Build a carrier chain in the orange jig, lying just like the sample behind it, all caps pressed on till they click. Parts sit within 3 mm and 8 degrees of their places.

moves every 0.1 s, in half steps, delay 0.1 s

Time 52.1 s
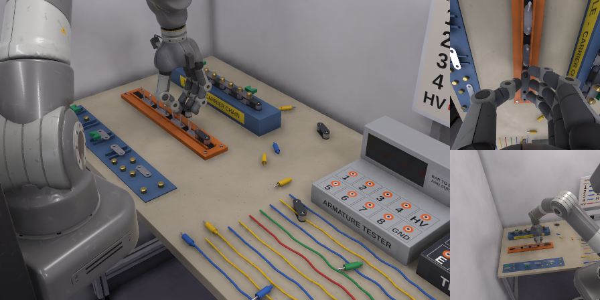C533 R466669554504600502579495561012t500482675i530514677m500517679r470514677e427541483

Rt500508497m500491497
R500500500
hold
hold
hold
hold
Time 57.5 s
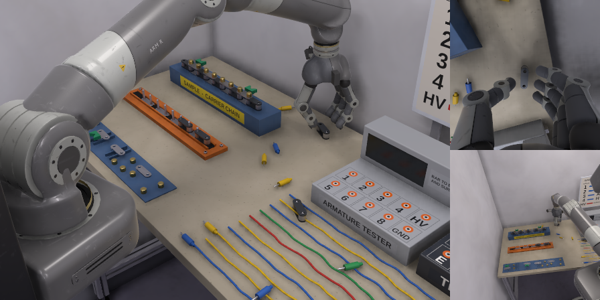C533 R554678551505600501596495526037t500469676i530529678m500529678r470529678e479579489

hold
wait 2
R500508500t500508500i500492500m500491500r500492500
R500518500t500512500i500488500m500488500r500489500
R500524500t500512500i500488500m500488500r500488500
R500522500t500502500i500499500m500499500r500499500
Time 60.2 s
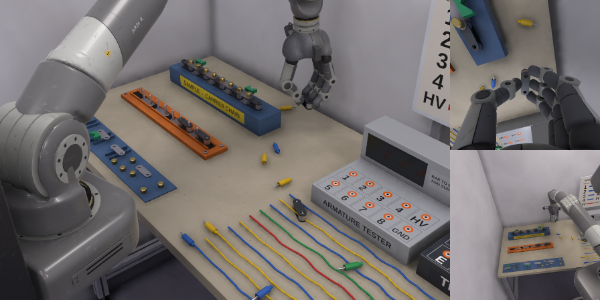C533 R536661554505600503594494533013t500482675i530514677m500518679r470515677e462559488

R370488525498486500500
R370494523498484500500
R370498523499484502500
R370500525500486502500
R372500525500486500500
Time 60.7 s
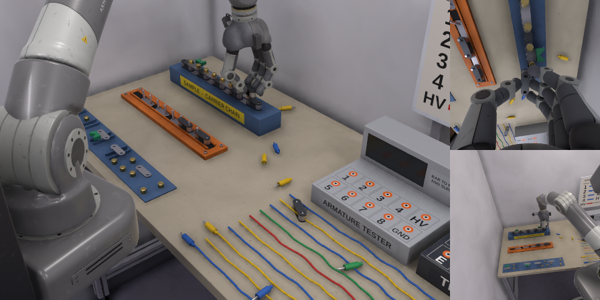C533 R500659561505600503588494546013t500482675i530514677m500518679r470515677e442548486

R370500523498486500500
R372506525499484502500
R374516524499484502500e439498502
R388532521500488500500
R406548519500490500500
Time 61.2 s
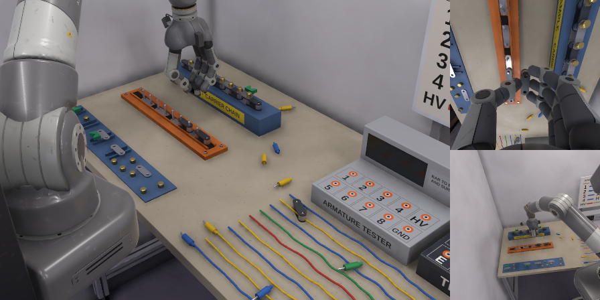C533 R465661568504600503581495558013t500482675i530514677m500518679r470515677e425546487

R443550510
R476540504500498502500
R494520501
R500506500
hold
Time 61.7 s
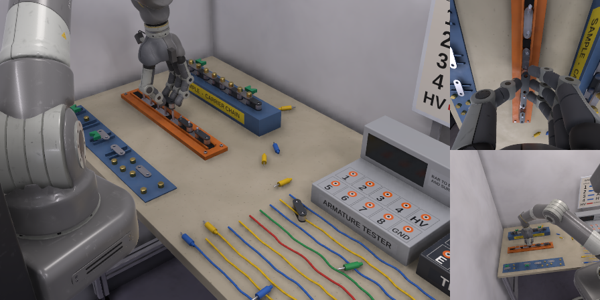C533 R454671570504600503579495561013t500482675i530514677m500518679r470515677e422550489

hold
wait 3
R502502500501500498500
R502506501503502495500
R500512502
R500516500500502498500
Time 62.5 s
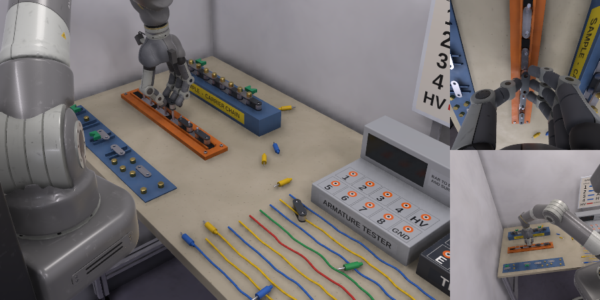C533 R454672570506600504579493561013t500482675i530514677m500518679r470515677e421550490

R502522500
R500524498
R500522498
R500518500
R500512500
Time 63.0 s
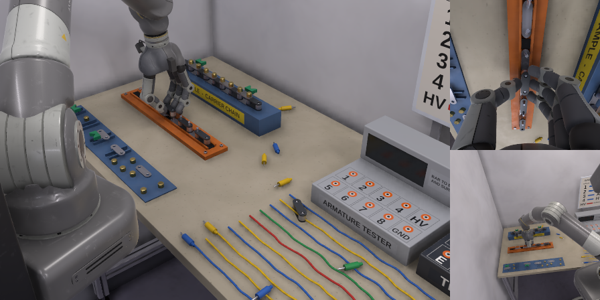C533 R454678570506600504580493560013t500482675i530514677m500518679r470515677e421553491

R500508500
hold
hold
R500500500
hold
hold
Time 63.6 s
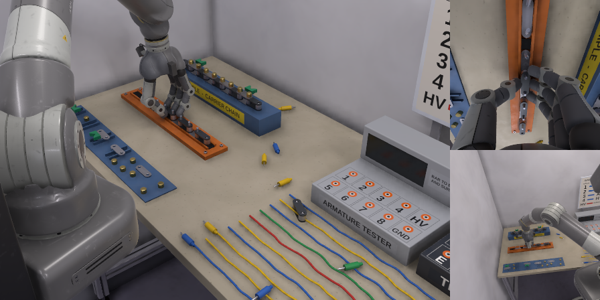C533 R455680570506600504580493560013t500482675i530514677m500518679r470515677e421554492

hold
R500500500t500504499i500498500m500496499r500499500
R500502500t500499500i500499500m500499500r500499500
Rt500499500i500502500m500502500r500502500
Rt500498500i500503500m500503500r500503500
Rt500497500i500505500m500504500r500505500
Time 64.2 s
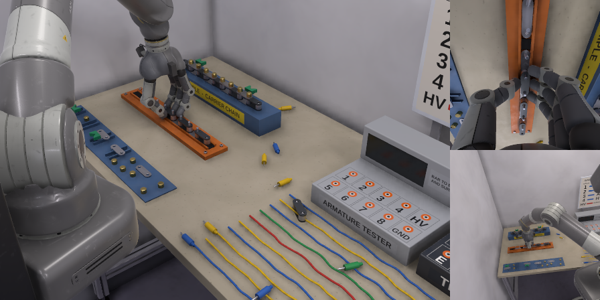C533 R454680570506600504580493560016t500480676i530515677m500519679r470516677e421554492

Rt500492500i500510500m500508500r500508500
Rt500491500i500510500r500509500
Rm500505499
Ri500504501r500504501
R501496498t500497500i500504501m500502500r500504501
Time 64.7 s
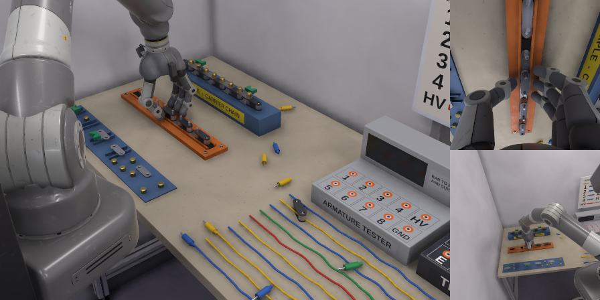C533 R454680570506600504580493560033t500471676i530526678m500527678r470526678e421554492

R503480495m500502500
R507460486i500502500r500502500
R521442458500498500500
R536436429500496500500
R550446408
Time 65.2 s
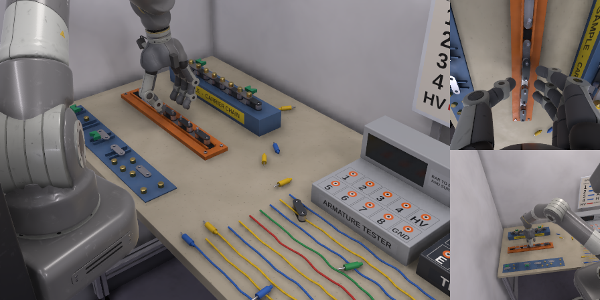C533 R459669561506600505579492561037t500469676i530529678m500529678r470529678e423543484

R555462396498496500500
R556476392498494500500
R556484390
R557492387498496500500
R557496387496496501500
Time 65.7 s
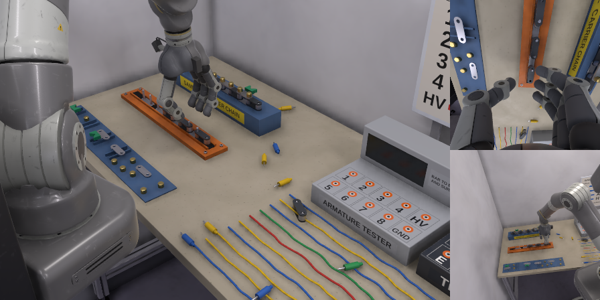C533 R473662535506600505576492564037t500469676i530529678m500529678r470529678e429529469

R557498387496496501500
R558498389498496500500
R558500389498496500500
R558500389498496500500
R558500389498496500500
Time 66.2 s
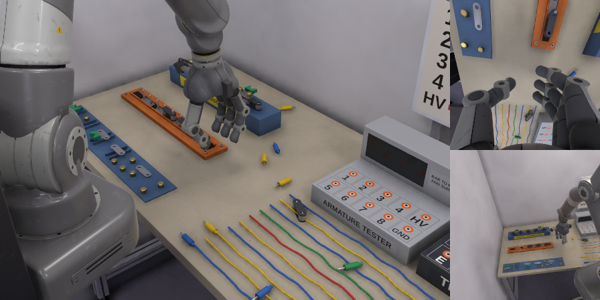C533 R490662501505600505573493568037t500469676i530529678m500529678r470529678e440519451

R557500387498496500500e521486458
R557500387498496500500
R558500389498494500500
R560500389
R558500389498496500500
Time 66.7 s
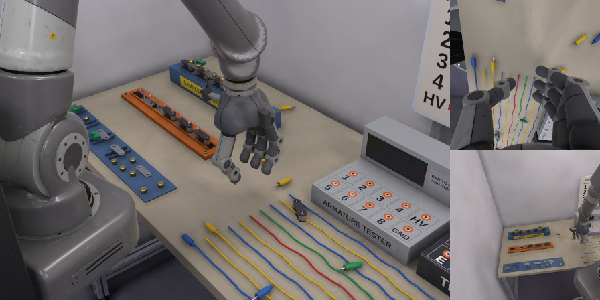C533 R506662470504600505570494571037t500469676i530529678m500529678r470529678e447516439

R556500390498496499500
R558500389498496499500
R558500389498496500500
R558500389500496500500
R558502389500496500500
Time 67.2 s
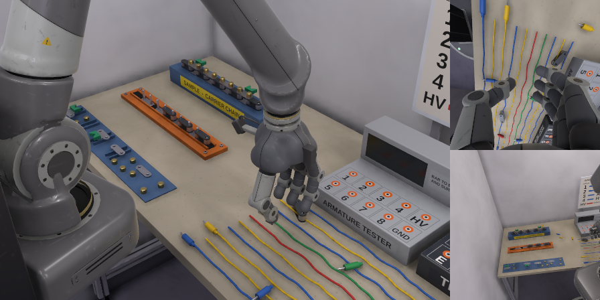C533 R522662439504600505567494574037t500469676i530529678m500529678r470529678e456517431

R557504387498494499500
R558506389
R558510389498496500500
R556520390498496500500e568528482
R555530394498496499500e571534477
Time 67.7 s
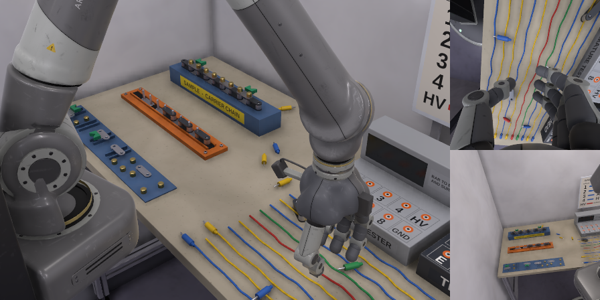C533 R537665409503600504564495577037t500469676i530529678m500529678r470529678e472522425

R548542410500496498500e572540472
R538554427500496498500e569542471
R522552456
R508540484
R502520500
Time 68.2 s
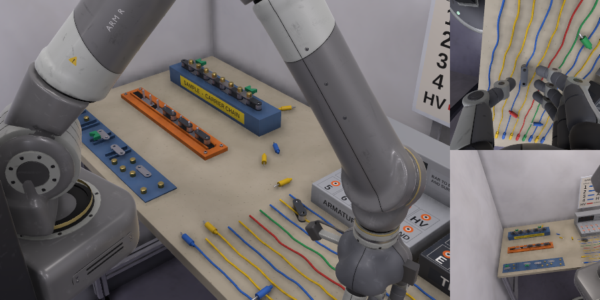C533 R546676392503600505562495579037t500469676i530529678m500529678r470529678e487531419

R500506502
hold
R498500500500500500500
hold
hold
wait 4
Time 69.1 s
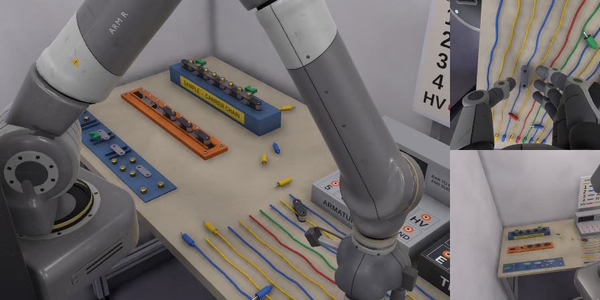C533 R546678392503600504562495578037t500469676i530529678m500529678r470529678e489532418

R500508502t500509500i500491500m500491500r500491500
R499518502t500512500i500488500m500488500r500488500
R499522502t500512500i500487500m500488500r500488500
R498520500t500502500i500499500m500499500r500499500
R500516498t500505498i500497499m500497499r500497499
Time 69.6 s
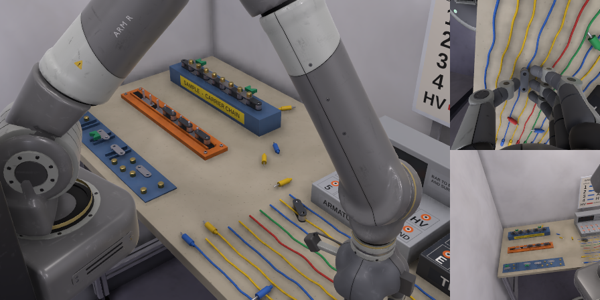C533 R546682392503600504562495578015t500480676i530517678m500518678r470518678e491534418

R500510500t500501500m500499500r500499500
R500504502t500505499i500496499m500496499r500496499
Rt500508498i500495499m500495499r500496499
Rt500510497i500495499m500494498r500495499
Rm500493498r500496499
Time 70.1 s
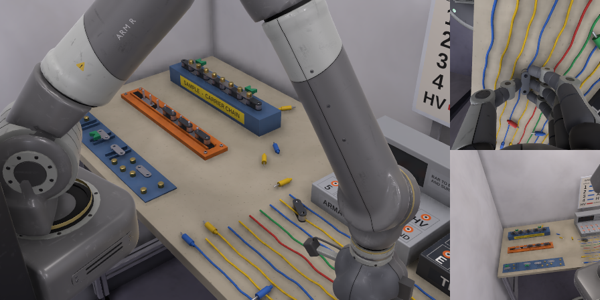C533 R546684392503600504562495578013t500482675i530514677m500518678r470515678e492535418

Rm500492498
Rt500508497
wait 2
R499480502
R493458512
R480438538
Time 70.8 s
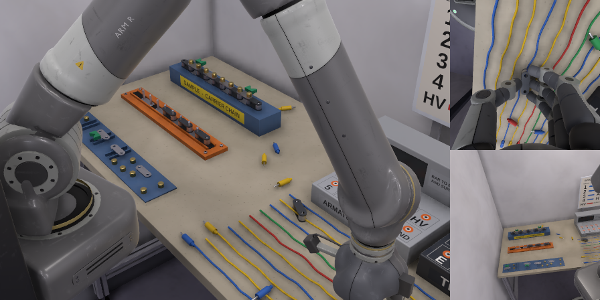C533 R545679394503600504562494579013t500482675i530514678m500518679r470515678e489532419

R466428564500502500500
R454436589500504500500
R444454602500504502500
R442470609499504502500
R442478611499504502500
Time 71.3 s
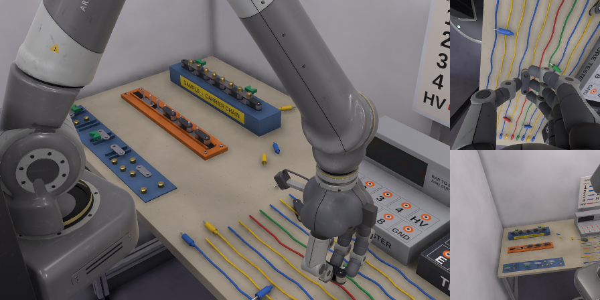C533 R533665418504600504564495577013t500482675i530514678m500518679r470515678e467520428

R440484611500504502500
R440490611502504500500
R440494611502504500500
R441496613500504502500
R439498614500504502500
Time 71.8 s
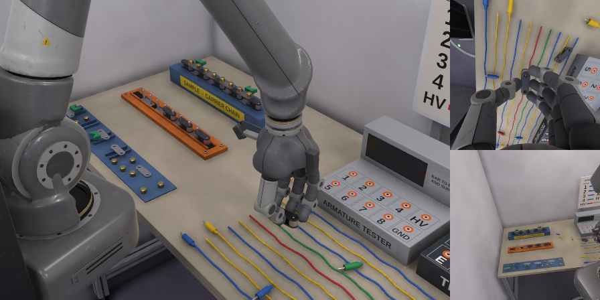C533 R516662448504600503567495574013t500482675i530514678m500518679r470515678e453516433

R441500613502504501500e464500531
R440500611502504501500
R440498611500504500500
R440498611500504500500
R440500611502504501500
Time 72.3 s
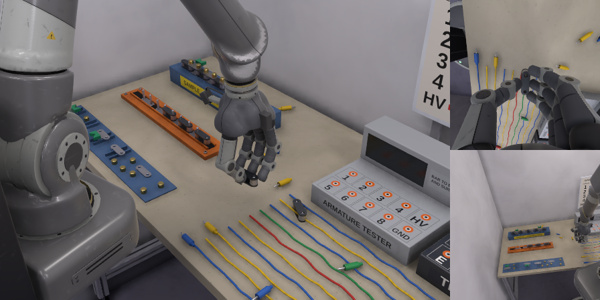C533 R499662479504600503570495571013t500482675i530514678m500518679r470515678e444517443

R441500613502504501500
R440500611502504500500
R438500612502504500500
R440500611
R442498611502504501500m500491497
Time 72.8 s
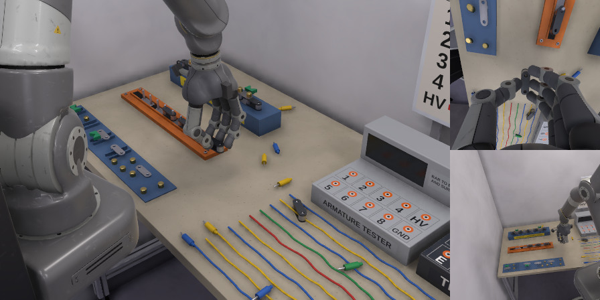C533 R483662510504600503572495569013t500482675i530514678m500518679r470515678e436521456

R440498611
R440500611502504500500
R440500611500504500500e465536558
R441500613500504500500e465540558
R441500613502504500500e468544555
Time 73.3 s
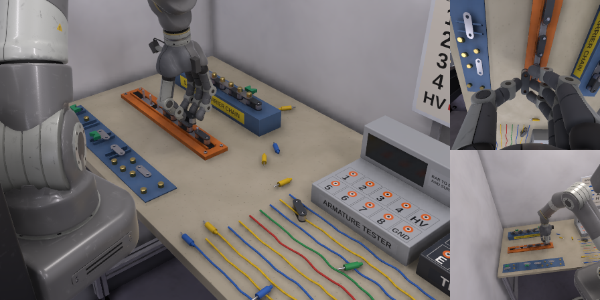C533 R466662541504600502575495566013t500482675i530514678m500518679r470515678e427531472

R440500611e471546552
R440498611502504501500e473552552
R442502611
R442508609502504500500
R448520599
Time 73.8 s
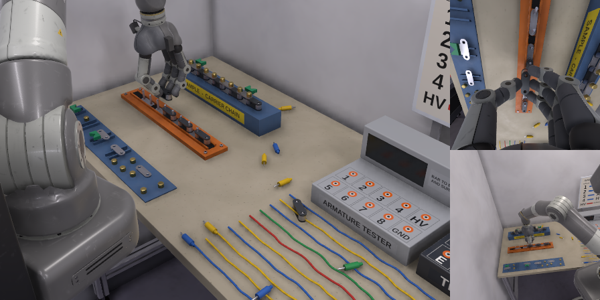C533 R450663572504600502578495563013t500482675i530514678m500518679r470515678e420547487

R455530585502502501500
R472534556
R490532527
R499520506504500499500
R502506500
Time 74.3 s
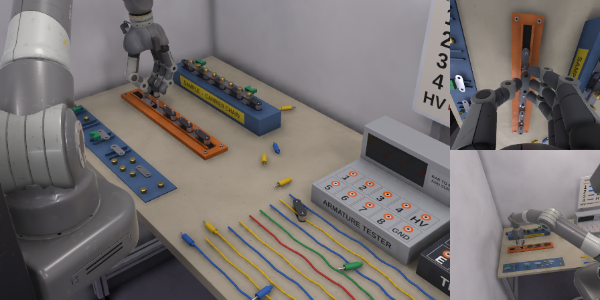C533 R443671585504600503579495562013t500482675i530514678m500518679r470515678e418561496

hold
hold
hold
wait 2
R500502500500502498500
R500508500
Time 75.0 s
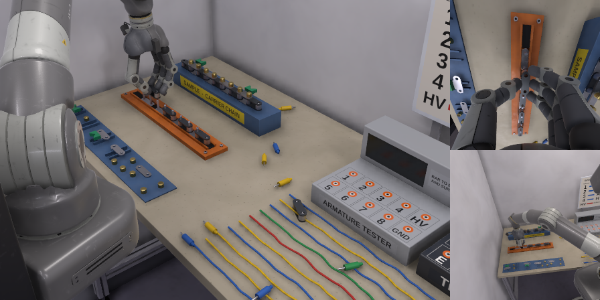C533 R443671585505600504579494562013t500482675i530514678m500518679r470515678e418560496

R500512500
R502516500
R500520498502500500500
R500524498
R500522500
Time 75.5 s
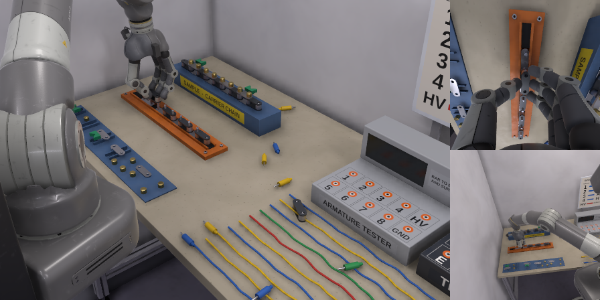C533 R443675585505600504579493561013t500482675i530514678m500518679r470515678e418562497

R502518500
R500512500
R500508500
R500504500
hold
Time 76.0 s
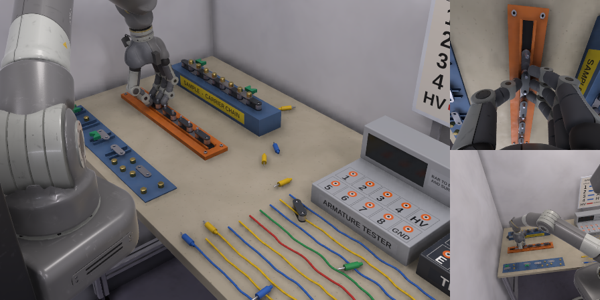C533 R443680585506600504579493561013t500482675i530514678m500518679r470515678e418564498

hold
hold
hold
R500500500t500504498i500498499m500495498r500499499
R500502500t500501500i500499500m500499500r500499500
Rt500499500i500502500m500502500r500502500
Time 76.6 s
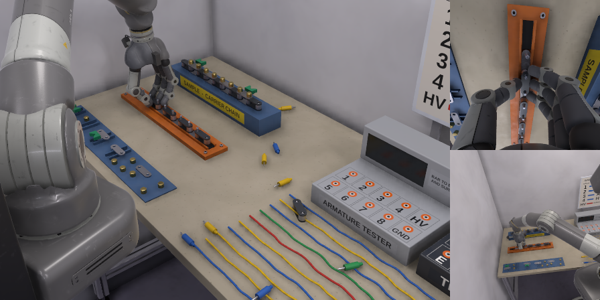C533 R443680585506600504579493561014t500481676i530514678m500518679r470515678e418564498

Rt500497500i500503500m500503500r500503500
Rt500496500i500505500m500504500r500504500
Rt500492500i500509500m500507500r500509500
Rt500491500i500510500m500507499r500510500
hold
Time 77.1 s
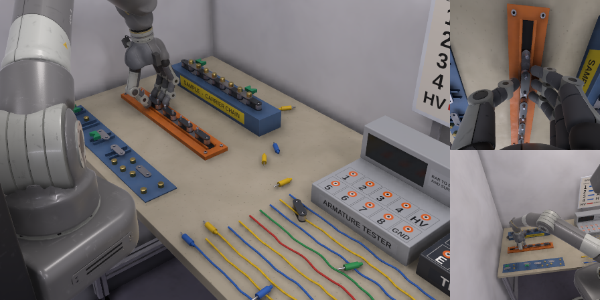C533 R443680585506600504579493561028t500474676i530523678m500525679r470523678e418564498

hold
R503480495500498500500t500504500i500496500m500495500r500496500
R511458487500492500500i500496500m500495500r500496500
R530440462500476500500t500505500i500496500r500496500
R550438434498458500500t500503499i500499500m500499500r500499500
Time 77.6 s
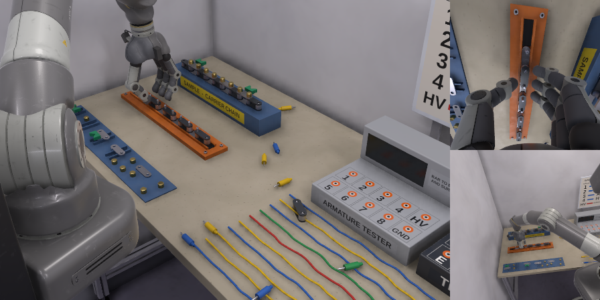C533 R446672581505600505573493568025t500475676i530523678m500523678r470523678e420557494

R566446416498444500500t500507498i500497499m500497499r500497499
R572462405496438501500t500502500i500500501m500499500r500500501
R575478400496436501500t500505499i500498500m500498500r500498500
R576486399496434501500t500497501i500500501m500500501r500500501e559446445
R578492399496432501500t500497501e557456445
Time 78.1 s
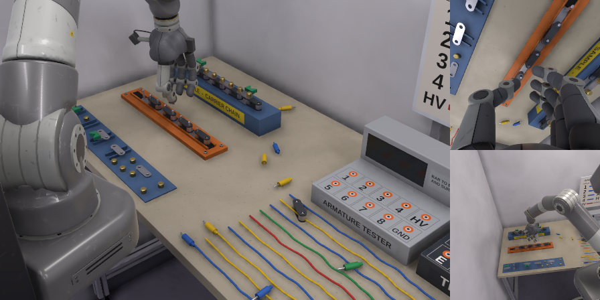C533 R465663556502600506524494597019t500479675i530521678m500521678r470521678e435536477

R576494399496432501500e559462447
R576498399496434501500e557468447
R579500401496434501500
R579500401498434499500
R577500401498432499500
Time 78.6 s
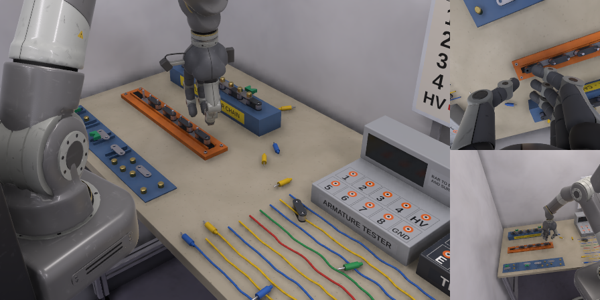C533 R487662528499600504461496592022t500476676i530521678m500522678r470522678e450527461

R576500399496432499500
R576500399496434499500
R577500401498434499500
R575502400498432499500
R575506400498432499500
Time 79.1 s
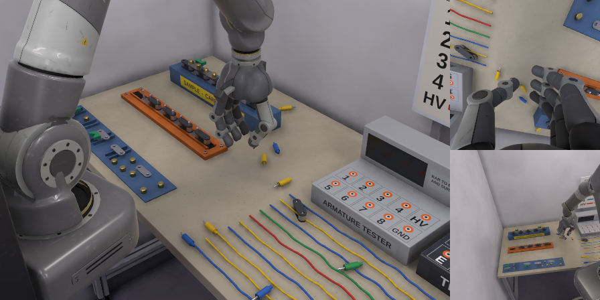C533 R505662503498600502417498555022t500476676i530521678m500522678r470522678e460524450

R577510401500434498500
R575518404500434498500
R572530405500436498500
R562544417500444498500e548520476
R551556432500454498500e550526486
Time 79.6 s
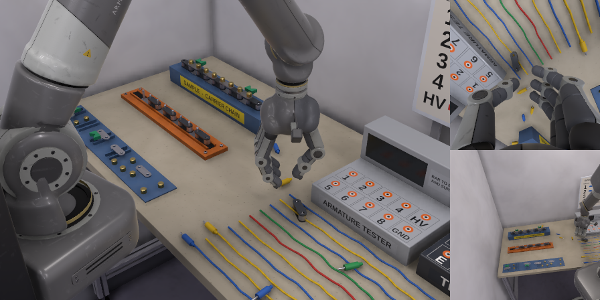C533 R527669474499600501400499492022t500476676i530521678m500522678r470522678e475526436

R530552462500472498500e547526489
R512540483500490498500e535520490
R503520495500498498500e517510496
Re504504499
R500500502
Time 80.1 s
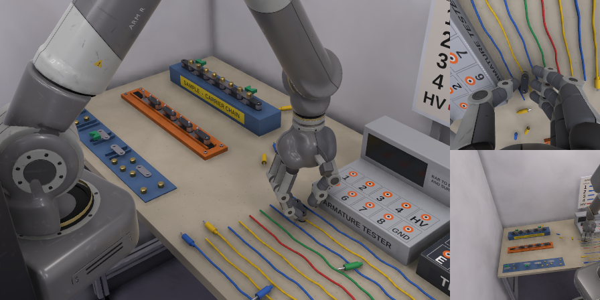C533 R532678469500600500402500479022t500476676i530521678m500522678r470522678e483531433

hold
hold
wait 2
R500506500
R500514500e514508497
R500520500e517510496
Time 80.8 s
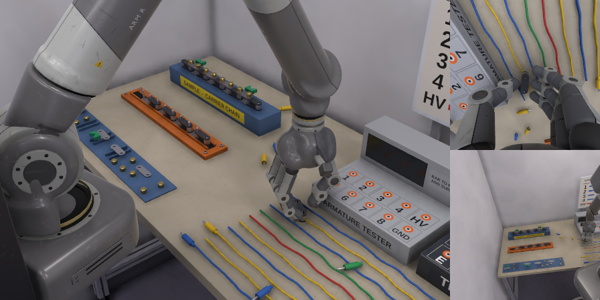C533 R531680469500600500402500479022t500476676i530521678m500522678r470522678e484531433

R500520500e518512498
R498518500e516510496
R500512500e511508495
Re505504497
hold
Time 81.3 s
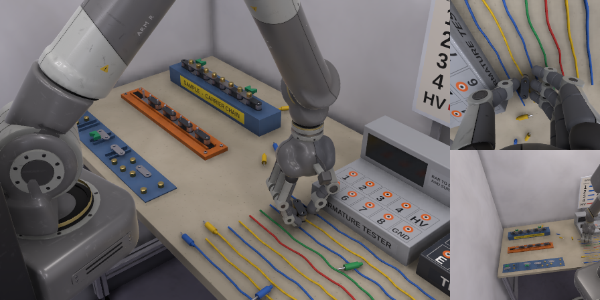C533 R531683469500600500402500479022t500477676i530521678m500522678r470522678e487534432

R500502500
hold
Rt500504500i500495500m500495500r500495500
R500502500t500505500i500494500m500494500r500494500
R500504500i500494500m500494500r500494500
Rt500502500i500495499m500498499r500495499
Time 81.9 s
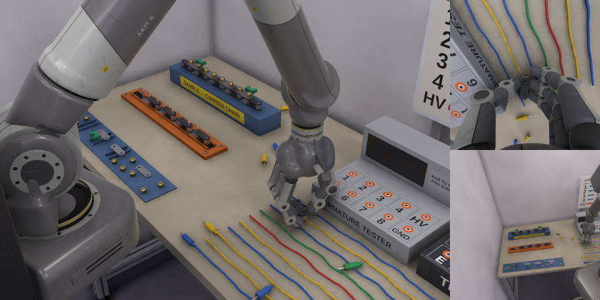C533 R531684469500600500402500479015t500480676i530516678m500518679r470517679e488534432

Rt500506498m500496498r500497499
Rt500512495i500495498m500493497r500495498
Rt500517492i500493497m500490496r500493497
Rm500489496
Rt500515494i500496498m500486495r500492497
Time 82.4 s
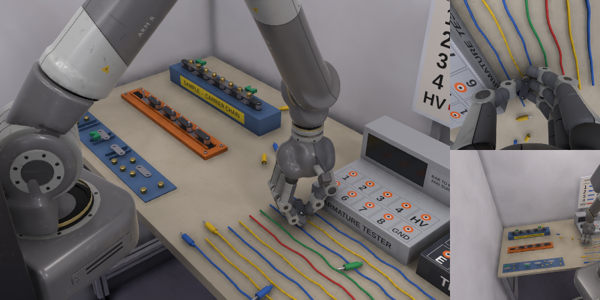C533 R531684469500600500402500479012t500484674i530508675m500519678r470515678e488534432

Rt500513495m500485495
hold
R500496500
R497478505500502500500
R491456513500508500500
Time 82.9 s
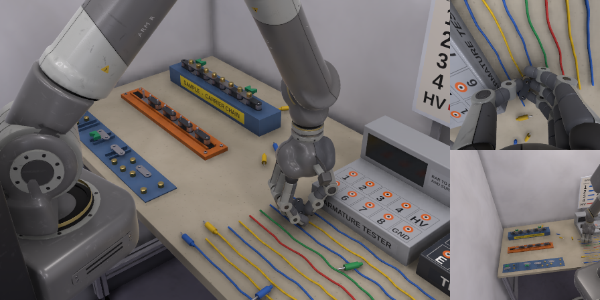C533 R531682469500600500402500480012t500484674i530507675m500519679r470514678e487533432

R472436536500522500500
R451428563500536500500
R436438585498546500500
R426456596498554500500
R424470601500558500500
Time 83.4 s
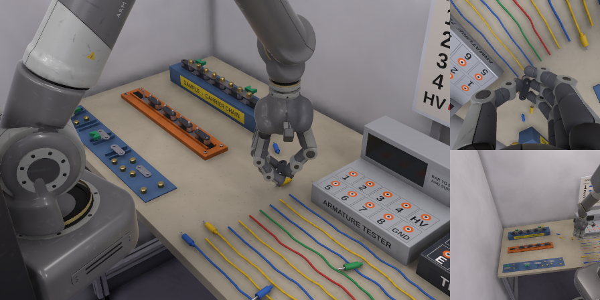C533 R518666487500600500401500515012t500484674i530507675m500519679r470514678e471525438

R422478601500560500500
R420486604500560502500
R423490605502560501500
R422494603502560500500
R420498604500560500500m500484494
